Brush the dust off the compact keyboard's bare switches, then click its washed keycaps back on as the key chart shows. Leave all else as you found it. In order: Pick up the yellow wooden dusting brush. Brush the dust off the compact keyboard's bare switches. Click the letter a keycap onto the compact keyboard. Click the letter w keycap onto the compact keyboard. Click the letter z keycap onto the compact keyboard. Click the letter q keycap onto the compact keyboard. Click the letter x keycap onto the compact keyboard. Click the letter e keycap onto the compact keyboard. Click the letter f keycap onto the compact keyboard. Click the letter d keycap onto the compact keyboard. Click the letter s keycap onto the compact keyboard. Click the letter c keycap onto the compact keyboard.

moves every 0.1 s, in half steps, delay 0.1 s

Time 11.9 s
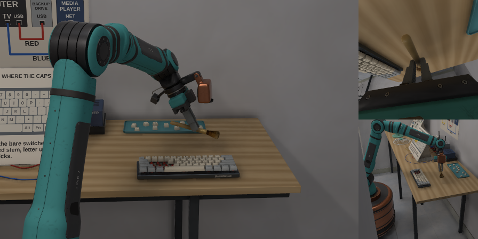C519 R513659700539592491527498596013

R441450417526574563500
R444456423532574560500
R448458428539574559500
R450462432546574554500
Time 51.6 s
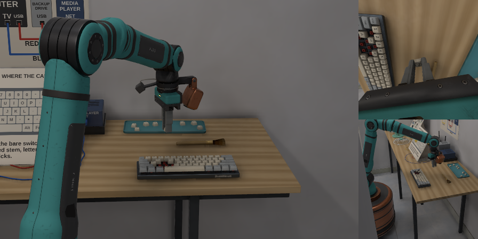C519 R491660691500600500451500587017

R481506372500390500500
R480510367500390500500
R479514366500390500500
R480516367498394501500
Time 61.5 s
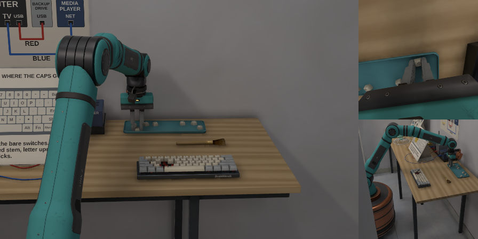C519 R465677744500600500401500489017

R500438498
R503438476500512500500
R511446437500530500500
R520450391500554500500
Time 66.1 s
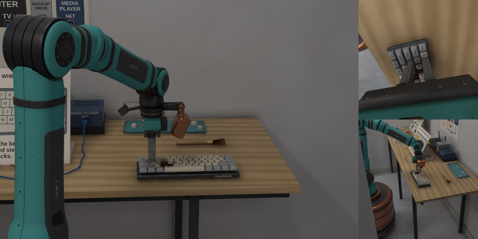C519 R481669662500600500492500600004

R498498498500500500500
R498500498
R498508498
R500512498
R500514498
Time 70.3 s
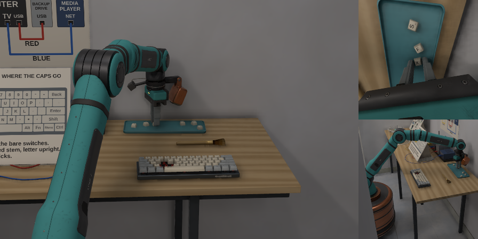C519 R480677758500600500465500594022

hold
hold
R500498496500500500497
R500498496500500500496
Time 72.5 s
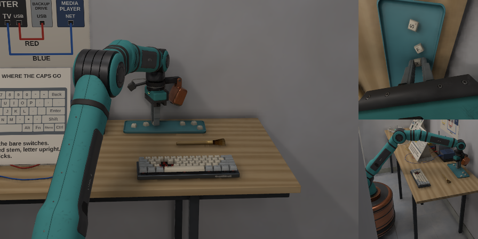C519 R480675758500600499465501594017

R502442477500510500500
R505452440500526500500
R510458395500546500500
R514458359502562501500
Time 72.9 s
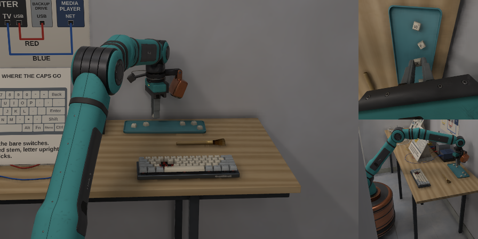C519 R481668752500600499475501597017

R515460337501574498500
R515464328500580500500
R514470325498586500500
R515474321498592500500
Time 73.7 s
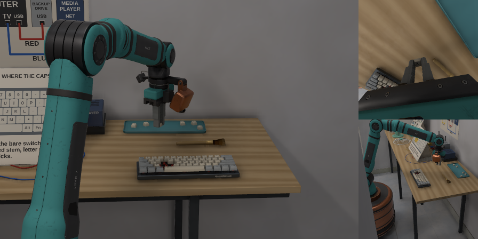C519 R485660701500600500562500579017

R516502320499594498500
R515510319497590500500
R515514325498584499500
R515518333497578501500
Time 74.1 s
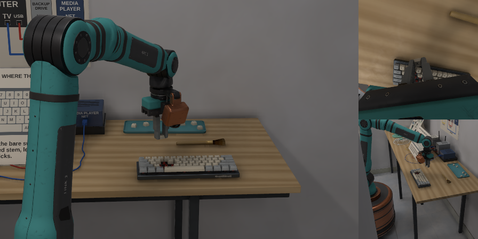C519 R488661674500600500591500541017

R512520354498566499500
R510522387498550499500
R507518424500534500500
hold
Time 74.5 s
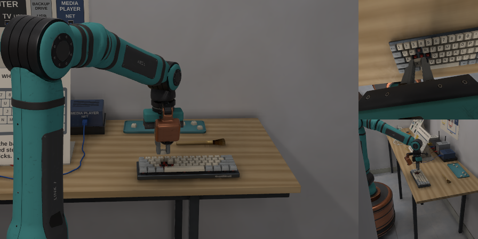C519 R490664655500600500599500511017

R502504480
hold
hold
hold
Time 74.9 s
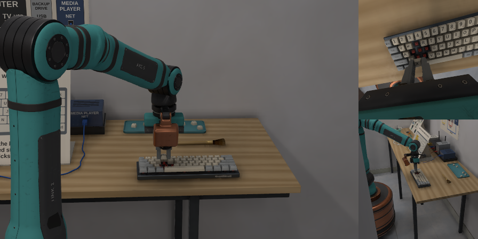C519 R490665653500600500600500508017

R498510496
R498522496500498500500
R498530496
R498530496
R498522496
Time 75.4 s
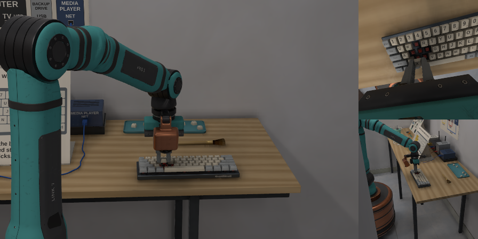C519 R490669652500600500600500508017

hold
R500506498
R500502500500500500515
R500500500500500500504
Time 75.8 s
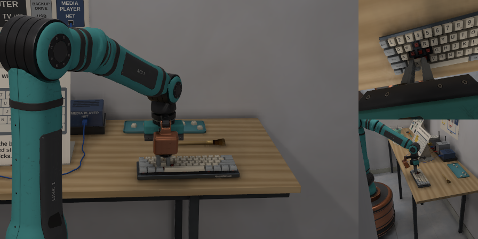C519 R490671652500600500600500509018

hold
hold
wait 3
R500488498
R500482498
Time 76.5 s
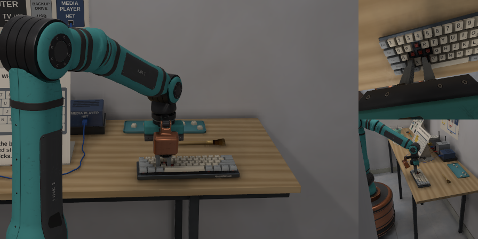C519 R490671652500600500600500509021

R500482498
hold
hold
hold
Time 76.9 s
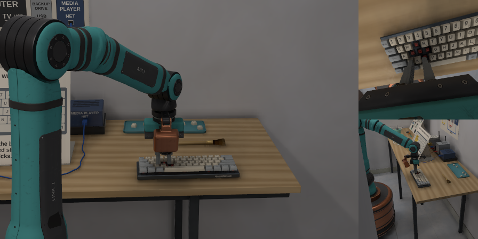C519 R490669652500600500600500509021

R498498498500500500479
hold
hold
hold
R500500498
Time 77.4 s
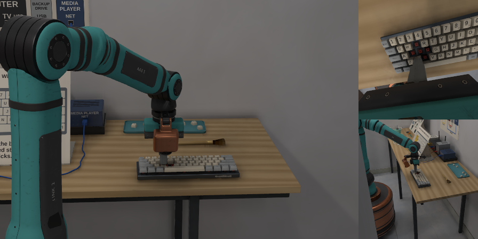C519 R490669652500600500600500509000

R500508498
R500512498
R500514498
R500512498
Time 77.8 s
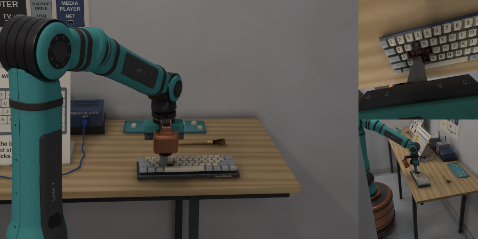C519 R490671652500600500600500509000

R498510498
R498508498
hold
hold
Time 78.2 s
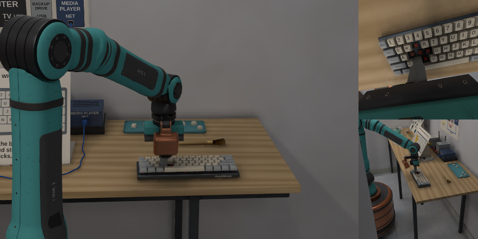C519 R490671652500600500600500509000

hold
R498480498
R498458498
R498444498
R499444506500498500500
R505458539500484500500
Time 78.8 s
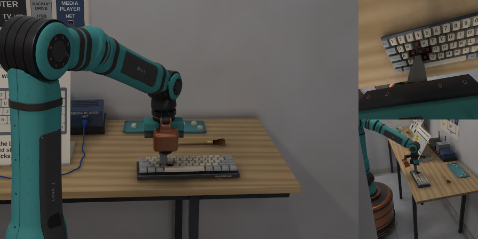C519 R490666652500600500600500509000

R513470583500466500514
R518478626500446500508
R521480657500434500510
R522482671500426500500
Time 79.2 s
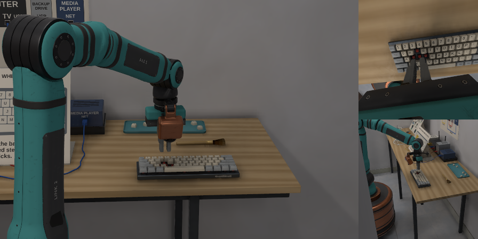C519 R492662664500600500597500526006

R522486675500420500503
R521490679502416501500
R521496679502412501504
R524502680503408500500
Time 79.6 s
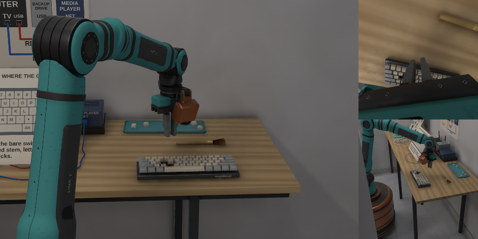C519 R495660691500600499578501563017

R524508679503406500504
R525514679503408500500
R525518678503410501500
R523524676503414501500
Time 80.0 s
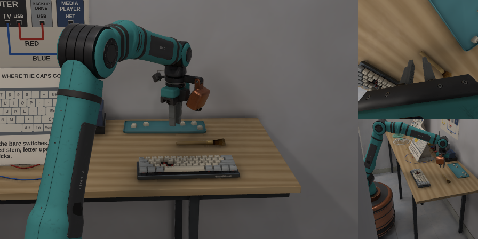C519 R499661719500600499539501592021

R524528674502420499500
R523532667502426500500
R521534657502432500500
R517532628502446500500
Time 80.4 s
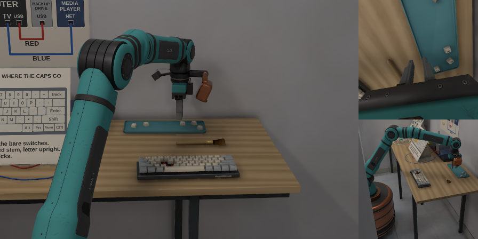C519 R502665745500600499498501600021

R514526595502460500500
R508516556502476500500
hold
hold
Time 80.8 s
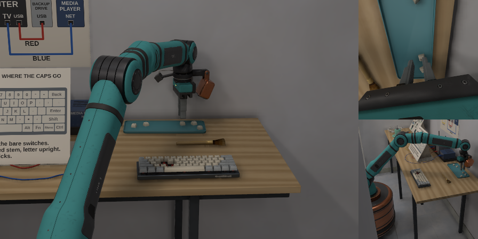C519 R504670760500600499476501597021

hold
hold
R502514499
R502528499
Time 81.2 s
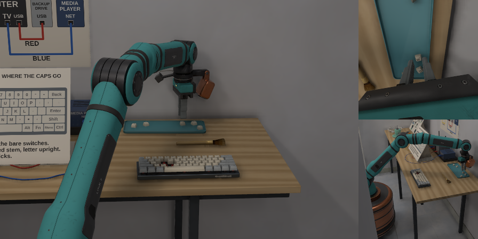C519 R504670761500600500475500597021

R502540499
R502538499
R500528498
R500516498
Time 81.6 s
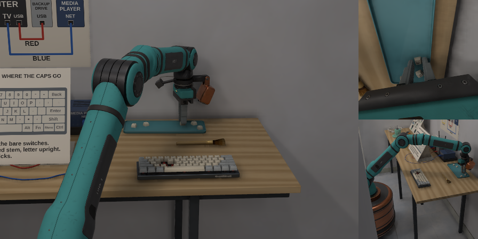C519 R505677761500600500475500597021

hold
hold
hold
R500498498500500500497
R500498498500500500509
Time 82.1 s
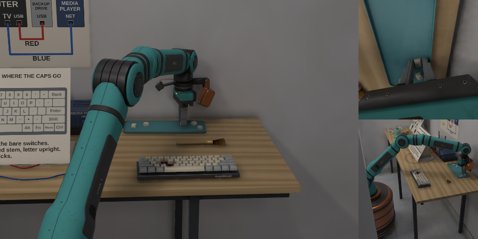C519 R505678761500600500475500597021

R500498498500500500497
hold
R501496496500500500497
hold
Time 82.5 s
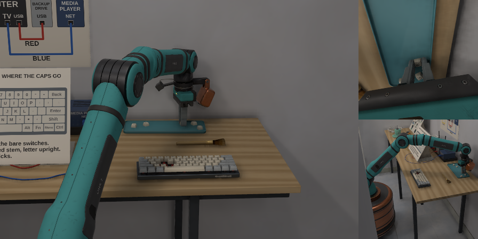C519 R505678761500600500475500597018

hold
R499498498500500500496
R499500498500500500509
hold
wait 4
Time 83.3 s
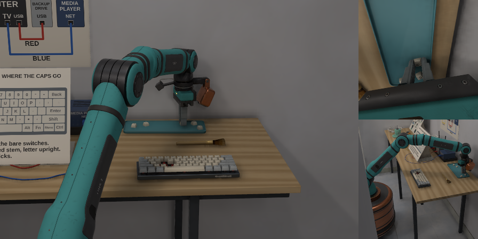C519 R505677761500600500475500597017

hold
hold
hold
R500496498500500500504
hold
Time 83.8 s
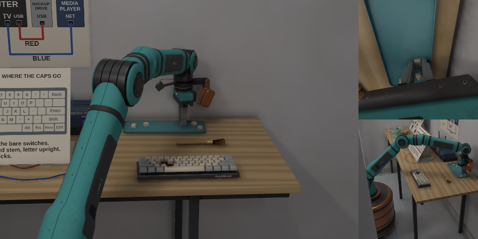C519 R505678761500600500475500597018

hold
R500498498
R500488498
R500470498
R500450498
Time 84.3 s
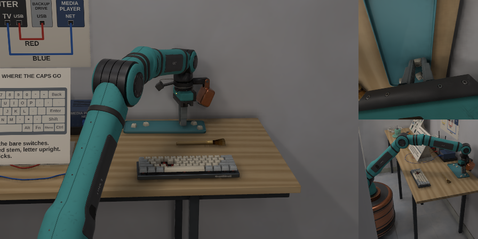C519 R505677761500600499475501597017

R500438498
R497440479502486500500
R493452447500462500500
R486458412502432501500
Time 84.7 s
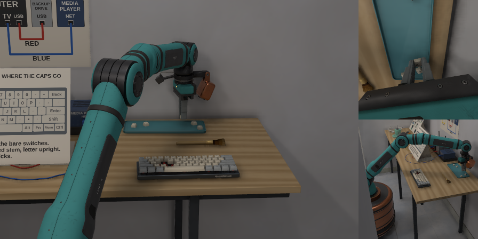C519 R504670760500600499473501596017

R483462381500410500500
R480464366500396500500
R480468362500392500500
R480472363500388500500
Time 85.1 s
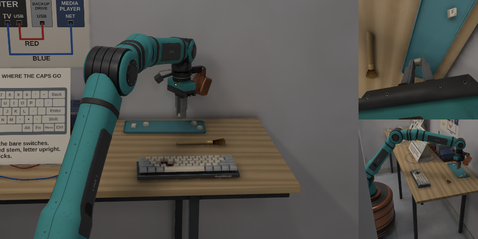C519 R502664743500600500433500574017

R480476367500388500500
R481478371500386500500
R482482377500388500500
R484486381500388500500
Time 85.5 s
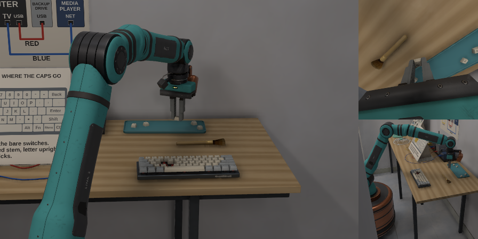C519 R499661724500600500403500524017

R484490383498388500500
R483492382498386500500
R482494381498386500500
R482498379500386500500
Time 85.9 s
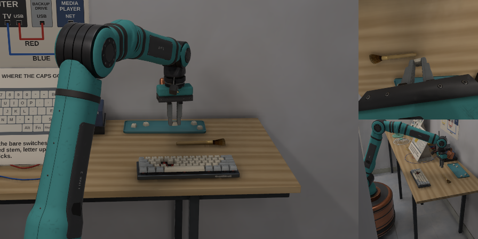C519 R497660706500600500406501466017

R483502374499388502500
R482506369499388502500
R482510364499388501500
R479512363500390500500
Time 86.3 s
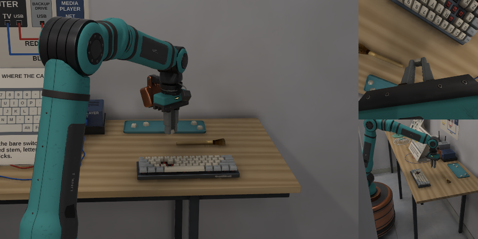C519 R494661687500600501441500419017

R480516364500394500500
R481518380500408500500
R486520404498426501500
R491516435498450500500
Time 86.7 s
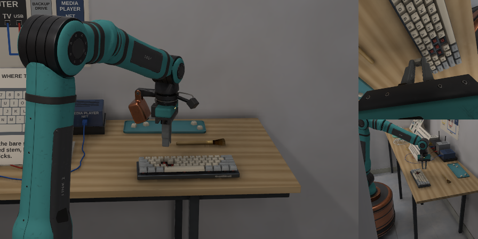C519 R491663668500600501492501400017

hold
hold
hold
hold
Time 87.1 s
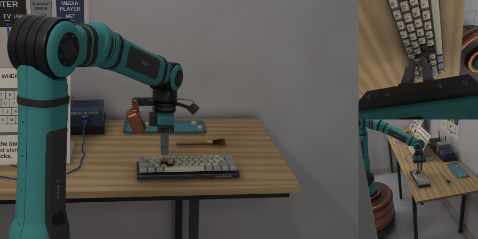C519 R490665662499600500508500400017

R498498498
hold
R498504498
R500516498
R500526498
R500530498
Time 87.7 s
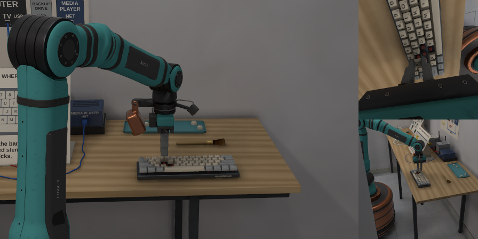C519 R490667662499600500508500400017

R498526498
R498518498
hold
hold
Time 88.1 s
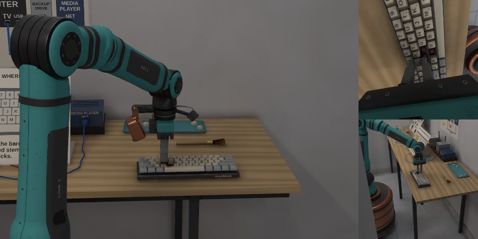C519 R490671662499600500508500400017

R500500498500500500515
R500498498500500500504
hold
hold
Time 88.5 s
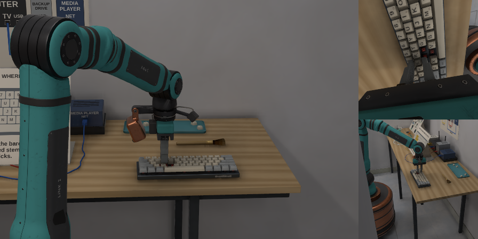C519 R490671662499600500508500400021

hold
hold
R500490498
R500482500
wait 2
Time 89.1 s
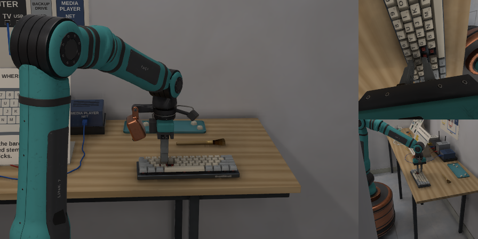C519 R490669662499600500508500400021

hold
hold
R500498498500500500479
hold
hold
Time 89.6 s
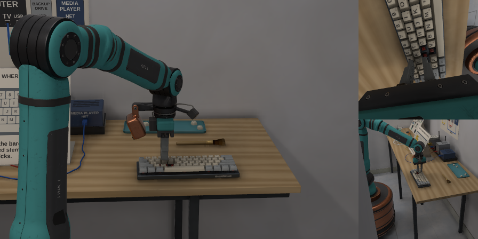C519 R490669662499600500508500400000

hold
R500500498
R500508498
R500512498
R498514498
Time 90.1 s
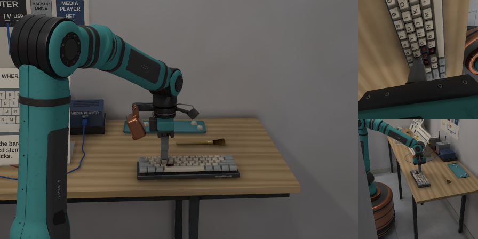C519 R490670662499600500508500400000

R498512498
R498510498
R500508498
hold
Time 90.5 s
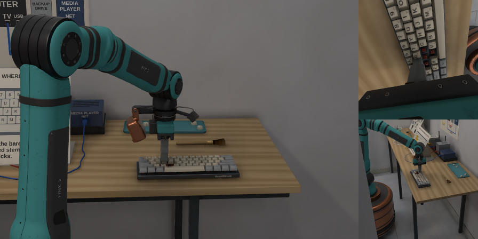C519 R490671662500600500508500400000

hold
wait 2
R500480498
R498458498
R498444498
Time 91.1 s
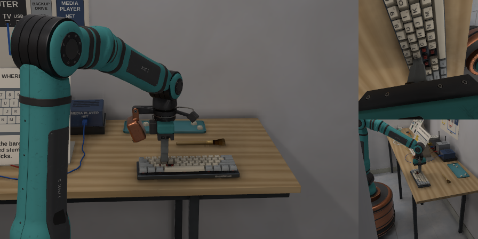C519 R490671662499600500508500400000

R498444504500498498500
R491458539500494500500
R485470583500488500514
R476476628500480500508
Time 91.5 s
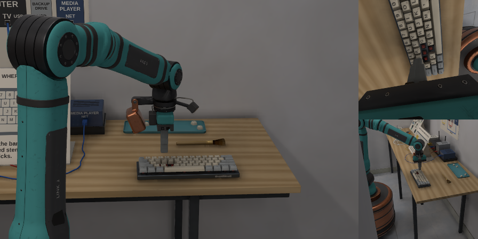C519 R490663664500600500510500400000

R469478658500476500511
R465482673500472500500
R462486678502472500504
R463494680502470500500
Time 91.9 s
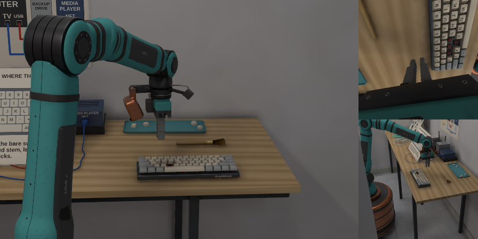C519 R486660688500600499522499402015

R465500681502468500504
R463508681502466501500
R464516680502466501503
R464524679502468501500
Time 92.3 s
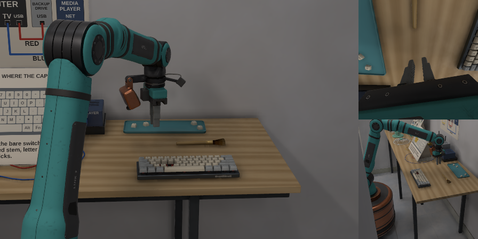C519 R480660715500600499538499407022

R465530677502470501500
R466534670502474501500
R468536658502476501500
R474534628503482499500
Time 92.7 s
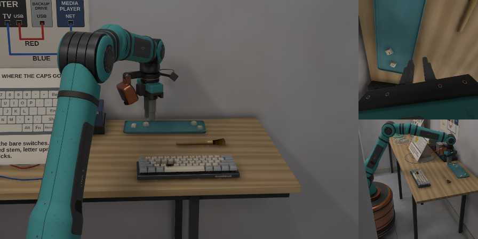C519 R475665742500600499551499414022

R481530594503486499500
R489518557
hold
hold
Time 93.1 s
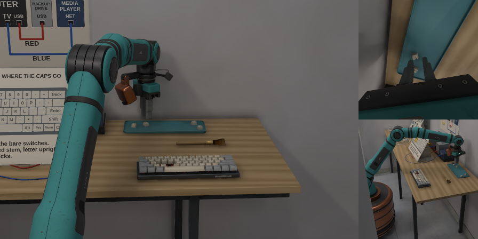C519 R472670757500600500558500418022

hold
hold
R500498497
R500500497
R500514497
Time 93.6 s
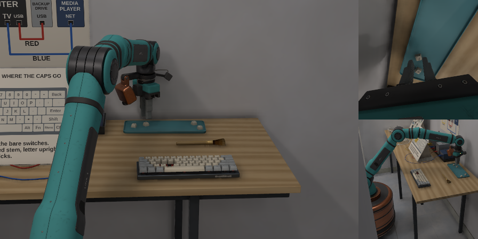C519 R472670758500600500558500418022

R500528497500498500500
R500538497
R500536497
R500526497
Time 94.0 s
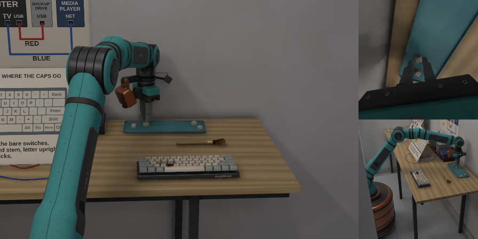C519 R472675758500600500558500419022

R500516497
hold
hold
hold
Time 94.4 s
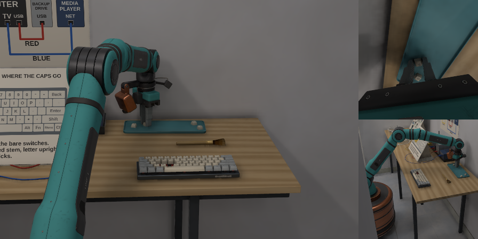C519 R472678758500600500559500419022

R501496498500500500497
R501496498500500500509
R501496498500500500497
hold
